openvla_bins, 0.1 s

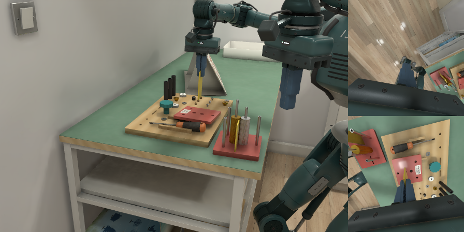R 93 -150 1161, -2 92 40, -95 -15 29, 3. L 204 -26 602, -1 92 39, -45 -35 82, 0. Base. Camera 1310, 1 -92 -39

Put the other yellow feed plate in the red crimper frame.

142 130 114 128 128 128 0 128 128 128 128 128 128 1 128 128 128
